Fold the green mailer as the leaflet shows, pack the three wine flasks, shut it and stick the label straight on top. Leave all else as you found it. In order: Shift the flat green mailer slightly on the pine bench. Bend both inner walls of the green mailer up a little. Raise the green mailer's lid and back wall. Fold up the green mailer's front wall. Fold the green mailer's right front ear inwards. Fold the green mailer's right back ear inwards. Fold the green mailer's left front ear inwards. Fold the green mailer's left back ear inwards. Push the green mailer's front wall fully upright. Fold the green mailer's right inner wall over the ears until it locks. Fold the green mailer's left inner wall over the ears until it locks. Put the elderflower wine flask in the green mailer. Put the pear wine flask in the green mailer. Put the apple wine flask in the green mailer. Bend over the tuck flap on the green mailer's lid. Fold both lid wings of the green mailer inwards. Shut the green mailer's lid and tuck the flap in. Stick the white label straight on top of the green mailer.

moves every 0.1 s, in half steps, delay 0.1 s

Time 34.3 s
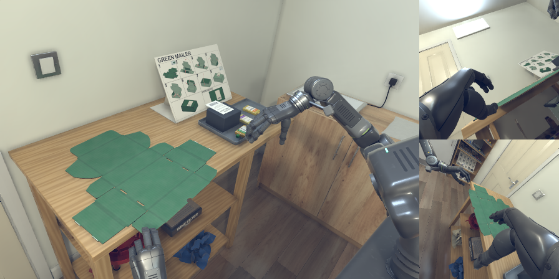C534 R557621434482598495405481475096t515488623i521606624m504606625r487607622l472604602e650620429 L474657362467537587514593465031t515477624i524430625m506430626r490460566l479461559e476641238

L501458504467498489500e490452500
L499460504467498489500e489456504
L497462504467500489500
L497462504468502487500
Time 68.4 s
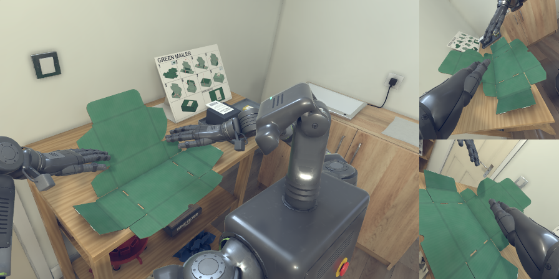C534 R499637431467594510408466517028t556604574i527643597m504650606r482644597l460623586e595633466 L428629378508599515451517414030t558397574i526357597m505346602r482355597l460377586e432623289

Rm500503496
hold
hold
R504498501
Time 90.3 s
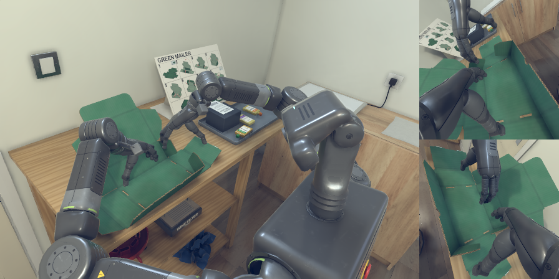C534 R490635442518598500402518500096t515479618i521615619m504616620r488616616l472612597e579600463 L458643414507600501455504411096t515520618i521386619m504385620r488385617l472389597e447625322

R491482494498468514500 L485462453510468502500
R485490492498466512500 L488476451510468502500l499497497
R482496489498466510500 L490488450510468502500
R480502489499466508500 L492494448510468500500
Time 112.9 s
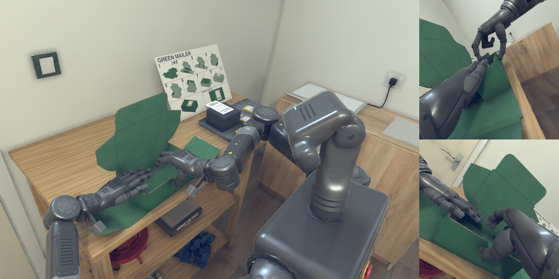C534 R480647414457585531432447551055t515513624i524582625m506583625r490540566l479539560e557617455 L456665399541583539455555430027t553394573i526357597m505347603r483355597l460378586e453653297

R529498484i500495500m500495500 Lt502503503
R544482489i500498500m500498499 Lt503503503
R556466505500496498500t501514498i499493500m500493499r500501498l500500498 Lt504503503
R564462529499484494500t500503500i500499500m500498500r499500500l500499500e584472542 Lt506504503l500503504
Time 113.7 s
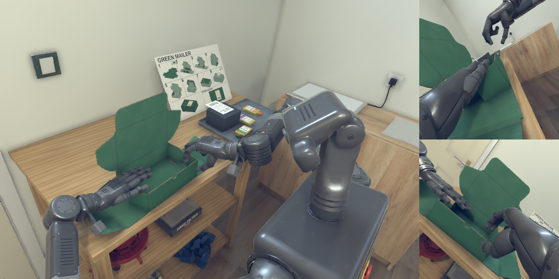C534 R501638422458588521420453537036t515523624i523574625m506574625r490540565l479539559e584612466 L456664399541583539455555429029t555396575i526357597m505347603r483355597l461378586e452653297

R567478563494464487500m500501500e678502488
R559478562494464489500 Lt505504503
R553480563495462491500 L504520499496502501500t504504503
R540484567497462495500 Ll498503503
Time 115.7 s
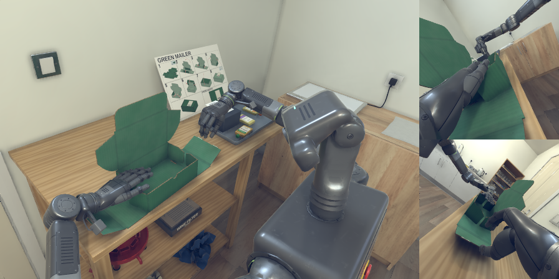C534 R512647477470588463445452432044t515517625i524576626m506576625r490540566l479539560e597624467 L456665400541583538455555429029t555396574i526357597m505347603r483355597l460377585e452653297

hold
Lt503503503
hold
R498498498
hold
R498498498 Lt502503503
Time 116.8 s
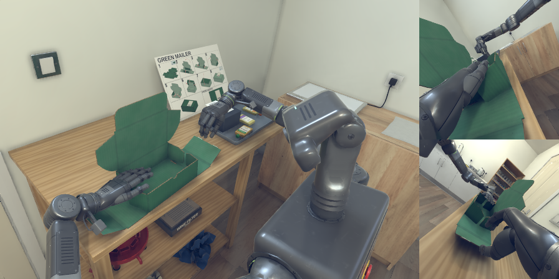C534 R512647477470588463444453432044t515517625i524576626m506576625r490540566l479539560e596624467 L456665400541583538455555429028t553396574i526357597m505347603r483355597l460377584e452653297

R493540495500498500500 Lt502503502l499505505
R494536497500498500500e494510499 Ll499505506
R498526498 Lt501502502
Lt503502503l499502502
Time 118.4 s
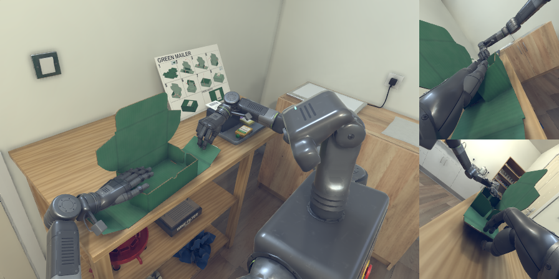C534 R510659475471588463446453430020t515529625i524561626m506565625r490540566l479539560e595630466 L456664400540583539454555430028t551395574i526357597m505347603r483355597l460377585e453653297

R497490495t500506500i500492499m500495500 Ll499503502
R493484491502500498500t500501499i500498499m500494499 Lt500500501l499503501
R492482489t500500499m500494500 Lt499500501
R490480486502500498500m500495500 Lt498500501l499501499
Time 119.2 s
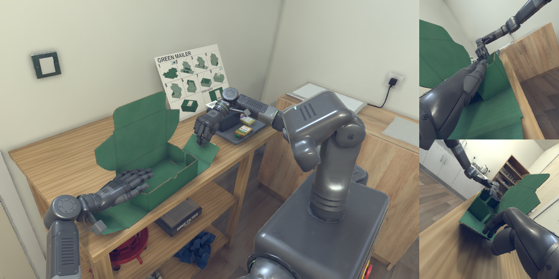C534 R507654472473590465444456429007t515532624i524555625m506553625r490540566l479539560e594628467 L456665399542583538455554429026t550394572i526357597m505347603r483355597l459377583e453653297

R492472487511502492500t502517494i498493497m499494496l501500497 Lt498502504l501502503
R485460479519502485500r500500497 L502516498t500503504
R477448470526500480500i499494497m500494497r500500497l501501498 Lt501504505l501501503
R468446458528498478500i499494498m500494498l500500498 Lt499502505l500498499
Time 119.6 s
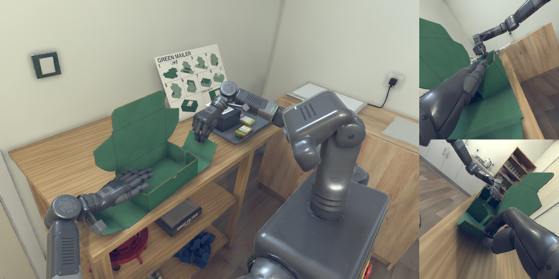C534 R505649469479594474441466426000t515538623i523552624m506552623r490540563l479539557e593623467 L456665400542583538455555429027t550394573i526357597m505347603r483355597l460378584e453653297

R462446449528500478500r500500497l500500498e455440493 Ll500499500
R457452442530500478500r500500497l500500498e447438487 Lt496501504l500502503
R451460437528500478500e438444480 Lt497502504
R450472435523500481500t501512496m499493496r500501498l500501498e435450475 Ll500504505
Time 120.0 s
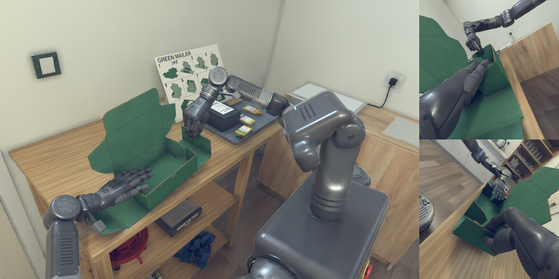C534 R498638460496600495438493422000t515538623i523552625m506552625r490540559l479540554e584611465 L456665399542583538456555429028t553395575i526357597m505347603r483355597l460375582e452653297

R450484435521500485500e435464473 Lt499502503l501504505
R452494435516500488500e444476473 Lt497501503l501504505
R457504442509498493500t501516495i498491497m500495497r500501499l500501499e449488478 Ll502504504
R468504458505500495500i499494498m500494496e462494482 Ll500504504
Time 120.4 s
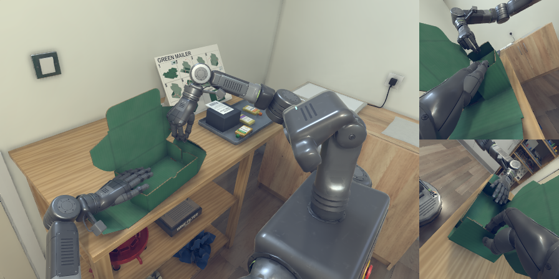C534 R488634448509599511438514423000t515537623i523551624m505551625r490541558l478541552e570602460 L456664400541582539455555430028t550395575i526357597m505347603r483355597l461377585e453653297

R485506479502500498500e483496491 Lt502502502l499503503
Ri499493497r499501499e498496498 Ll498504504
R500502500 Ll498503503
hold
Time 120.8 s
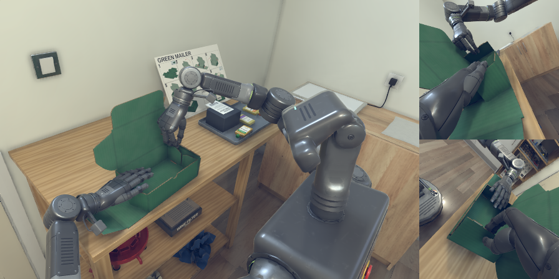C534 R484635442511598514439518423000t515537623i523552625m506552624r490542557l478542551e565600457 L456665399541583538455555429027t548395575i526357597m505347603r483355597l462379586e452653297

R504500503498500502500t501510497i499495498m500495498 Lt502502502
R514498516495500503500t500503499i500498499m500499499 Ll498502502
R523496530491500507500t500499500i500501500m500501500
R529494535489500508500t500499500i500501500m500501500 Lt502501502l497502502
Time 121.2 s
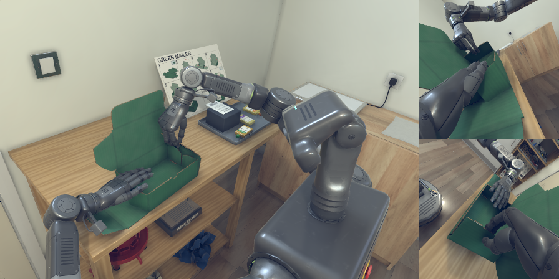C534 R485635443510599513439517423001t515536624i524552625m506552625r490542556l478542551e566601458 L456665399541583538455555430027t548394575i526357597m505347603r483355597l461379587e453653297

R530494537489500508500t500498500i500502500m500502500
R529494535489500508500t500497500i500503500m500502500 Lt502501501l497501502
R529496535489500508500t500493500i500509500m500509500r500500502l500500501 Ll498501501
R529498535489500508500t500488500i500514500m500515500r500500504l501498503 Lt502502501l498501501
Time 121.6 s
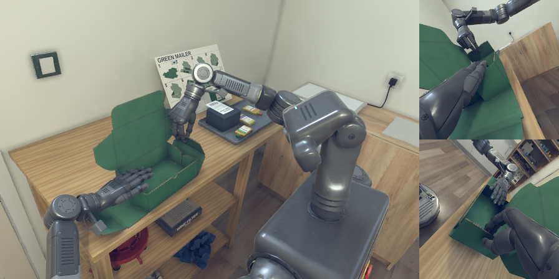C534 R491634451504600505438506422006t515533624i524555625m506554625r490542556l478542551e574605462 L456665399541583538455555430027t549394575i526357597m505347603r483355597l460377586e453653297

R528494537489500508500t500485500i500518500m500518500r500499503l500499503
R525484534489500508500t500483501i500519501m500519501r500499506l501498505
R523472530491500509500t500482501i500518501m500518501e523496506 Lt503501502
R529464535491498507500t500487500i500514500m500514500r500499505l501499504e520488503 Lt502501502
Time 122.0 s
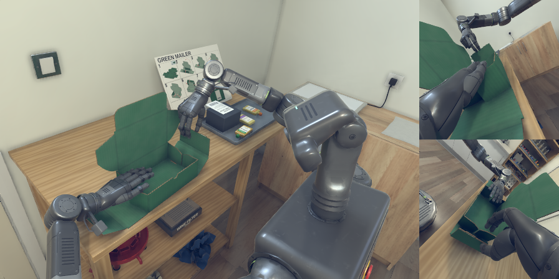C534 R496632458497600496438495422042t515517624i524574625m506574625r490541561l478540555e581608464 L456664400540583539454555430027t547394574i526357597m505347603r483355597l461377585e453653297

R537464548493500505500t500494500r500500502 Ll496501501
R548482565493500505500r500500502 Lt502502501
R561500577493500505500l500500501 Lt504503502
R562514579493500505500 Lt506504502l497502501
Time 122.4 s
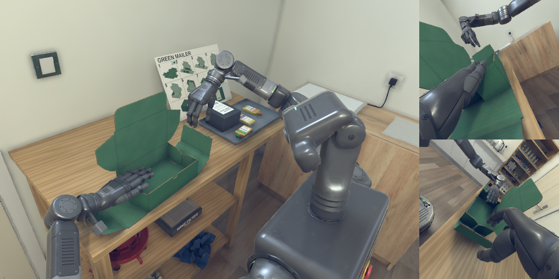C534 R504626469492599490438487422068t515505625i524588625m506588625r490540565l479539559e586607465 L456664399540583539454555430026t548394574i526357597m505347603r483355597l460376584e452653297

R557528572493500505500e521516505 Lt506503502l497503502
R537560545493500505500e525526506 Ll497503502
R517588521493500503500 Ll497503502
R505602507495500503500 Lt502501502l497503501
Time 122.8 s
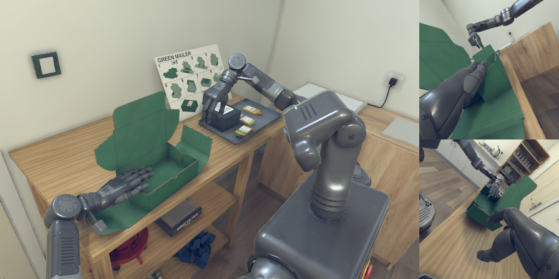C534 R516633483487598485439480423068t515505625i524588625m506588625r490540566l479539560e591611467 L456664400540583539454555430028t551395574i526357597m505347603r483355597l460376584e452653297

R502594502495500505500 Lt501501502l497503502
R500554500 Ll497502500
Ll497502500
R498498498 Lt502502502l497501499
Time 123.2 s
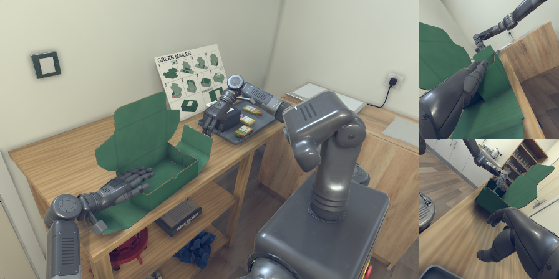C534 R517652484485597481440476424068t515505625i524588625m506588625r490540566l479539560e595621467 L457664400540583539454555430027t551394574i526357597m505347603r483355597l460377585e452653297

Ll498500497
hold
R488504484498500502500 Ll498499496
R474512463493500503500 Ll499500498
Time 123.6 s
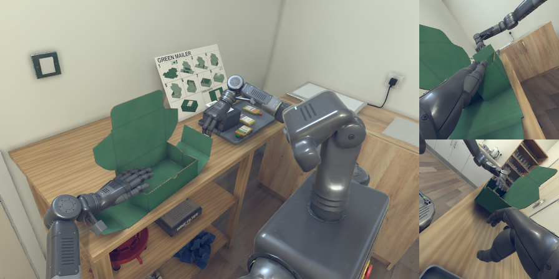C534 R517652484485597481440476424068t515505625i524588625m506588625r490540566l479539560e595621467 L456665400541583538455555429027t550394574i526357597m505347603r483355597l459376583e452653297

R465512452493500505500e498512500 Ll500501500
R463508452493500505500e498508498 Lt502503503l501501502
R467492454491500507500 Ll501501502
R469478456488500510500 Lt501503504l501501503
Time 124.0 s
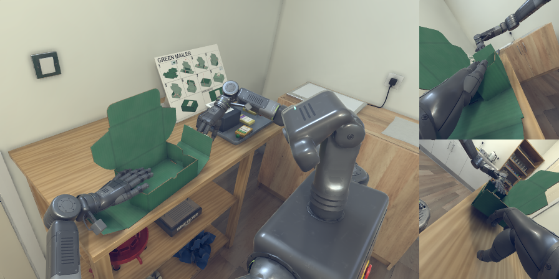C534 R510654475482596477441471425068t515505625i524588625m506588625r490540566l479539560e594623467 L456665400542583537456554429027t551394573i526357597m505347603r483355597l458376581e452653297

R469468456486500512500
R467468456484500512500 Lt501502504l501502503
R463470452484500512500 Lt500502504l501502503
R460476447486500512500e488508498 Ll501502503
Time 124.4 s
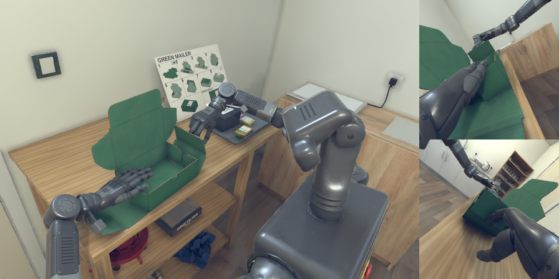C534 R502648466475591467443459429068t515505625i524588625m506588625r490540566l479539560e593625467 L456665400542583537456554429027t550395574i526357597m505347603r483355597l459376582e452653297

R457484442491500509500e484504497 Lt501502503l500502503
R455492440e478504496 Lt503503503
R458502445i500502500e476506496 Ll499502503
R465512454e483508495 Lt502503503
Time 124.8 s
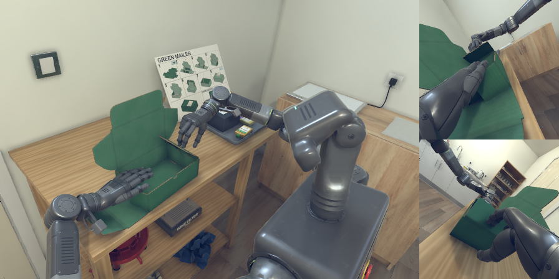C534 R493644453469587461446450432067t515505625i524588625m506587625r490540566l479539560e589627466 L456665400541583538455554429027t550394574i526357597m505347603r483355597l460377584e452653297

R472516461i500500501 Lt503503503l499502503
R477514468i500499500 Lt503503503
R485510479i500499500m500501501
Lt502502503l499503503
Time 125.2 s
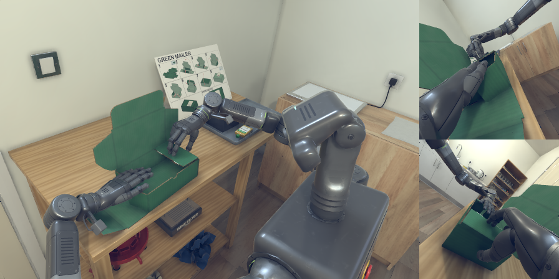C534 R486647445469587461446450432068t515505625i524588626m506588625r490540566l479539560e585628465 L456665400541583538455555429028t550395575i526357597m505347603r483355597l460376584e452653297

hold
Rt500501500i500499500m500499500 Lt501502502l499503503
Rt500507500i500496500m500496499r500500499l500500499 Lt501502502l498503503
R498502498505500497500r500500498l500501498 Lt500501502l499502502
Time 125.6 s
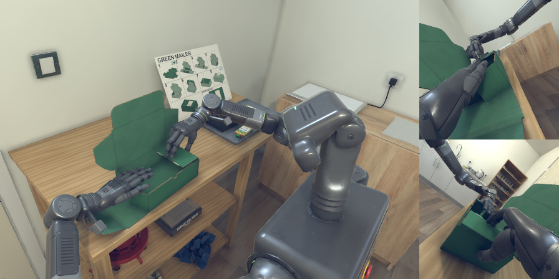C534 R485648444469587461446450432069t515505625i524588625m506589626r490540566l479539560e584629465 L456665399541583538455555429027t550395575i526357597m505347603r483355597l460378585e452653297

R497504495509500491500m500496499r500500497 Lt500501502
R497506493514500490500t500507500i500496500m500496500 Ll499501502
R497508495514500488500l501500499 Lt500501502
R497508495514500488500t501507500i500497500m500497500 Ll499502503
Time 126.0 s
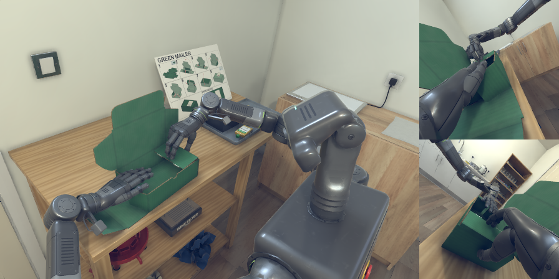C534 R485649444474590466444457429063t515508625i524584625m506585625r490541563l478540558e583626465 L456665399541583538455555429027t548394574i526357597m505347603r483355597l460377585e452653297

R499510496514500488500t501507500i500496500m500497500 Ll499503503
R498510498516500488500m500497500 Lt502502502l499502502
R498510498516500488500t501507500i500496500m500496500 Lt503502502
R500508498514500490500t500507500i500496500m500496500e490476498 Ll498502502
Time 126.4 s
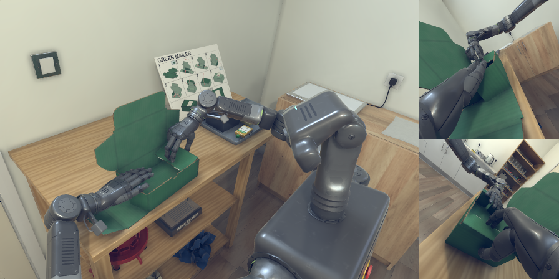C534 R485651444482596477441470425056t515511625i524582625m506583625r490540563l479540557e580623465 L456665399541583538455555430027t548394574i526357597m505347603r483355597l460377586e452653297

R500508500512500490500i499496500m500496500
R500506500512500490500t500506500i499495500m500496500 Lt503503502
R502508500514500490500t500506499 Lt504503503
R502506500513500492500t500506499i500495499m500496499 Lt503503503
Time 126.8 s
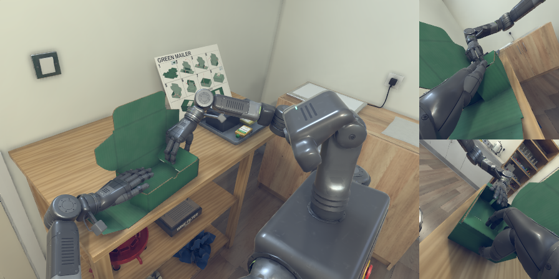C534 R485652444489598486439482423050t515515625i523579626m506579625r490540563l479540557e578618464 L456665399541583538455555429027t549394574i526357597m505347603r483355597l460377585e453653297

R502504500511500492500t500506499i500495499m500496499
R502504502509500491500m500496500
R502504502509500493500t501505500i500496500
R504504503507500493500t501506500i500495500m500496500
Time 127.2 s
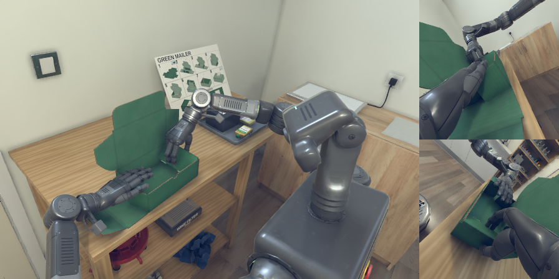C534 R486653445496600495438493422042t515519624i523575625m506576625r490540563l479540557e576615464 L456665399541583538455555429027t550395574i526357597m505347603r483355597l460377585e453653297

R504502503507500493500i500495500
R503502505t500507499i500494499m500495499r500500499l500500499 Lt502502502
R505500505t500507499i500493499m500495499
R505500505t500509498i499493499m500494499 Lt501502502
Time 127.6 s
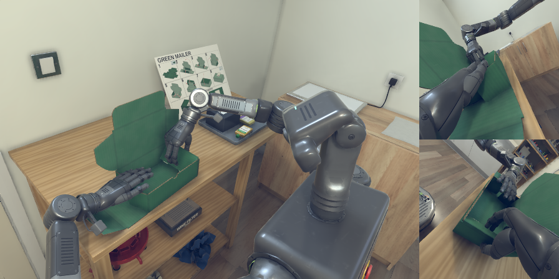C534 R487654446500600500438500422035t515523624i524572625m506573625r490540563l479540557e575614463 L456665399541583538455555430027t550395574i526357597m505347603r483355597l460377585e452653297

R503500505t500508498i499493499m500494499r500501499 Lt501501503
R504500503t500509498i499492499m500494499l500500499
R504502503t501510498i499492499m500494499
Rt501511498i499492498r500500499 Lt500502503
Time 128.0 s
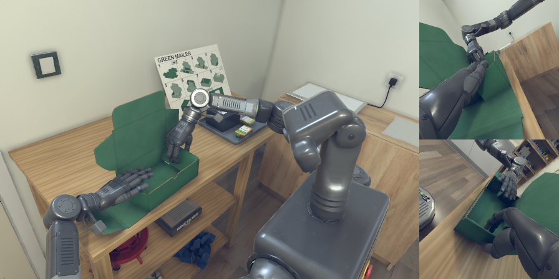C534 R487654446500600500438500421026t515527623i523568625m506568624r490541562l479540556e575614464 L456665399541583538455555430027t550394574i526357597m505347603r483355597l460377585e453653297

Rt501513497i500492498m499494499 Lt503504503
Rt501514496i500491497m499493498
R502500502500500500500t501516496i499490498m499492498l501501499 Ll500502502
Rt502517495r500500499 Lt503502503
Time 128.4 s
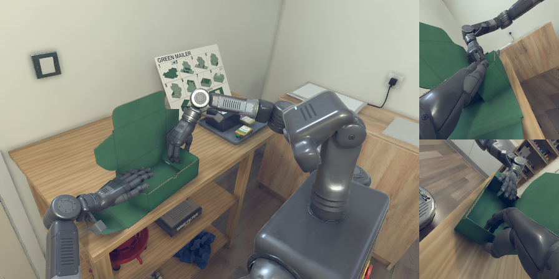C534 R487655446500600500438500421023t515528623i524565625m506566625r490542561l478540555e575614464 L456665399541583538455555429028t550395574i526357597m505347603r483355597l460377585e452653297

Rt502518495i499490497m500492497
Rt502520494i499489496m500491496r500500499l500500499 Lt501502503
R502502500502502498500t502520494i498488496m500490496 Lt502503503
R500502500509500493500t502521493i498487496m500489496r500500499 Lt503503503l498501501
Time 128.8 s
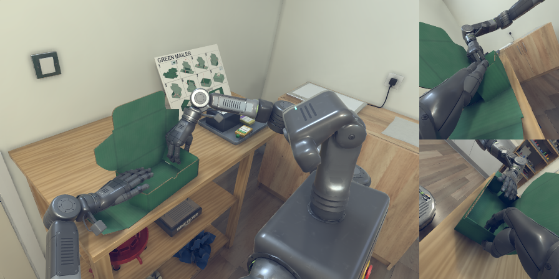C534 R487655447500600500438500421021t515530623i524565625m506565625r490542560l479541554e575614463 L456665399541583538455555429027t551395574i526357597m505347603r483355597l461378586e452653297

R500502500514500488500t502522493 Lt502502503
R500504500516500486500t502523492i498486496m500488496r500500499
R500506500516500486500 Lt503503503
R500508500516500488500t502524491i498485495m499487495r500500499l500501499e481480491 Lt502503502
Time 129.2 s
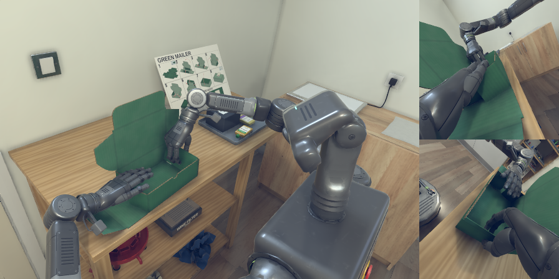C534 R488655447508599509438512422017t515532623i524563625m506564625r490542559l478540554e572611462 L456665399541583538455555429028t552395575i526357597m505347603r483355597l460378585e452653297

R502510500512500490500t502526490i498485495m499487495e487480492 Ll499501501
R502510500507500495500e494494497 Lt504503503
R502512502t503527489i498485495m499487495r500500499
Rt503529488i498485494m499487494l500500499 Lt504503503
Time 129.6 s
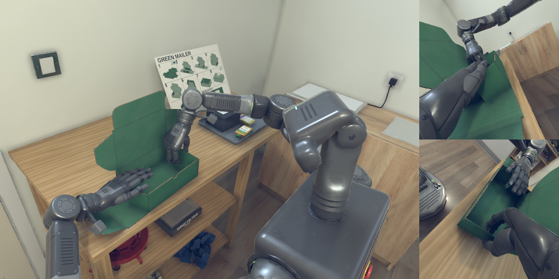C534 R488655447514597517439522424014t515533623i523561625m506562624r490542558l478541553e569608461 L456665399541583538455555429028t551395574i526357597m505347603r483355597l460377585e453653297

R502512502 Lt502503503
R502512502t504530487i497485494m500486494r500501499 Lt503503503
Lt502503503
R502512502t504532485i497484493m499485493 Lt501502503
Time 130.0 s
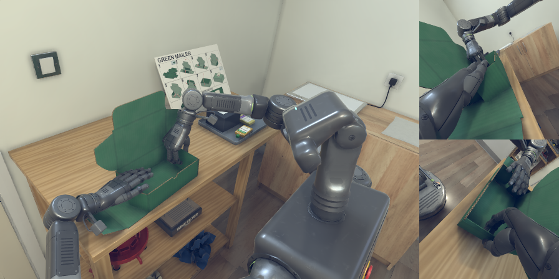C534 R488656447514597518439522424012t515533623i523560624m506561624r490542557l478541552e570608461 L456665399541583538455555429028t551395574i526357597m505347603r483355597l460377585e452653297

hold
R502512502498498500500 Lt501502503
R501506504491494507500
R501498504480490513500
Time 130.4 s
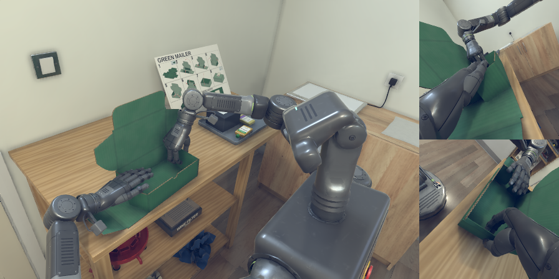C534 R488656447513598517440522423011t514534623i522560624m505561624r490543557l478541552e570608461 L456665399541583538455555429027t550394574i526357597m505347603r483355597l460377585e452653297

R503494505475492516500i498482493r500500499l500501499 Ll498502502
R503492505477496519500
R503492505477500517500 Lt501502503
R503492505475500516500 Ll499502502
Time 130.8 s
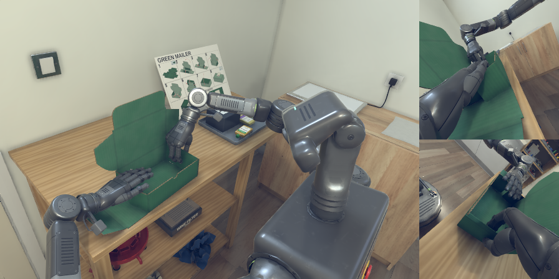C534 R488655448502600503442503418010t515535622i522560625m505559624r490543556l478542551e574614463 L456665399541583538455555429027t550394574i526357597m505347603r483355597l460377585e452653297

R503492505475500516500 Ll499502503
R503492505475502516500e523522506
R503492505477502517500
R503494505477502515500
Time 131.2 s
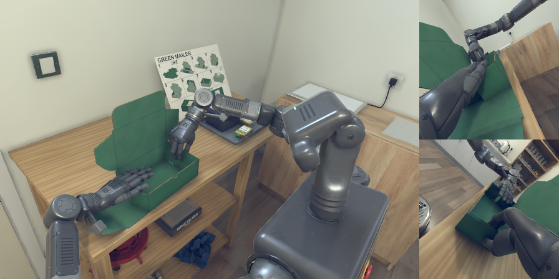C534 R488654448490599486443483419009t515535623i522558625m505558624r490544556l478542551e579619465 L456664399541583538455555430027t550395575i526357597m505347603r483355597l460376584e452653297

R503496505 Ll499504504
R502496502491502503500
R502494502
Rt502532485m500489494 Ll499501502
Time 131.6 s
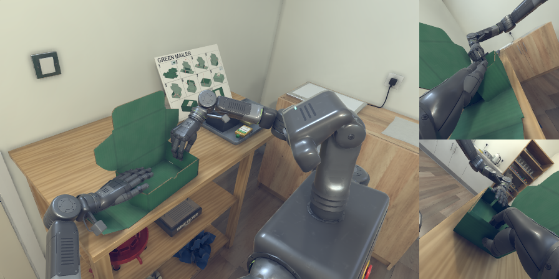C534 R488654448484596477445472421009t515534623i522558624m505558624r490544557l478542551e581622465 L456664399541583538455555430027t550395575i526357597m505347603r483355597l460378586e453653297

R502496502t501529487i499485493m500491495
R502506502t500522492i500489495m501494497r500499499 Lt501501502
R502516502t499515495i500493497m501497498 Ll500501501
R502516500498500500500t498511496i499495497m501499499 Lt502502501l500502502
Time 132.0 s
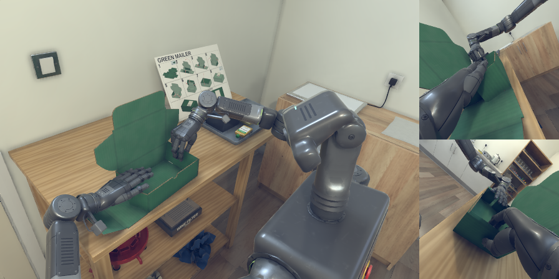C534 R488654448483596477445471422010t515534623i523558624m506558624r490544557l478542551e581623465 L456664399540583539455555430027t550395575i526357597m505347603r483355597l460376584e452653297

Rt498509497i499496498m500501500 Lt503502501
Rt497507498i500496499 Lt504503502l500503503
Rt497506499i500497499m500501500 Lt503502502
Rt498505499 Lt502502503
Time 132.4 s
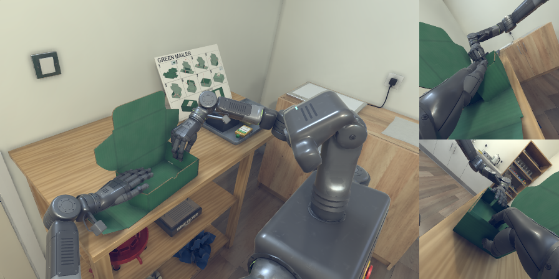C534 R488654448482596477445471421012t515533623i524560625m506560624r490544556l478542551e581623465 L456665399541583538455555429027t551394574i526357597m505347603r483355597l460377585e453653297

R502520502t498505499i499498499m500501500 Lt501502503l499502503
R502526502t498504499m500499500
R502532502 Lt502503503l499502503
R502536502t501505499i500498500m500499500 Lt502502502l499504504
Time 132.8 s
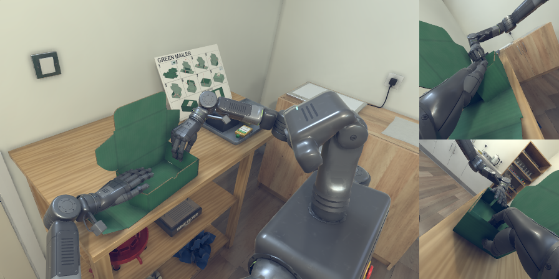C534 R488654448481596477445471422014t515532624i523560624m506561624r490544556l478542551e581624465 L456664399541583538455555430027t549394575i526357597m505347603r483355597l460376585e453653297

R504540503
R504542503r500499500l501499501
Ll499501501
Rt500505499r500499501 Ll499500500
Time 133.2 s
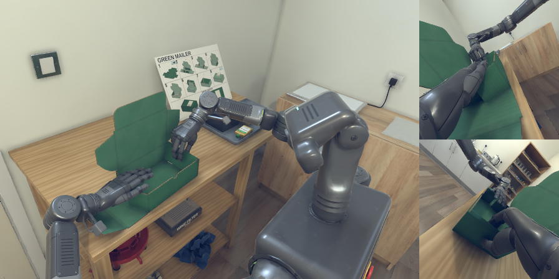C534 R488654448480596478446471421014t516532624i523561625m506560624r490544556l478542551e582624465 L456665399541583538455555429027t549394574i526357597m505347603r483355597l460379587e453653297

hold
Lt502501502
Ll499501501
R502540500502502488500t501514495i499494498m500495498r500498502l501500501 Lt502502502
